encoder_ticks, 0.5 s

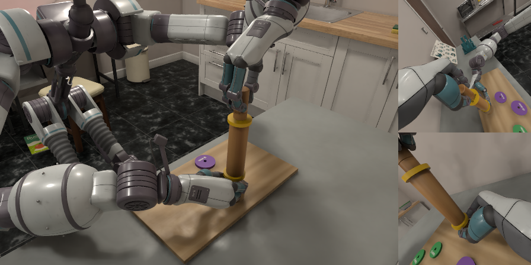R joints 90 44 -53 98 -89 37 -134, 825 -21 884, -15 87 -46, 98 17 1, 11, tips 22 36 153, 23 79 155, 9 56 79. L joints 129 23 -62 72 105 -89 -33, 823 -14 1108, 0 0 -100, -5 100 0, 21, tips 21 -35 153, 34 -77 155, 8 -75 154. Torso joints 275. Camera 1158 -514 1411, -56 62 -55, 73 68 2
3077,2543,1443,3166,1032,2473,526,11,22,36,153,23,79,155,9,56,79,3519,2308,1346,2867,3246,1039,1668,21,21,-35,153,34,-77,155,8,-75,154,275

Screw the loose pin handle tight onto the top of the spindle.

3078,2544,1443,3165,1034,2476,526,0,29,66,142,28,49,144,9,56,79,3565,2376,1259,3051,3007,1144,2251,34,22,-28,153,34,-86,155,8,-85,154,275
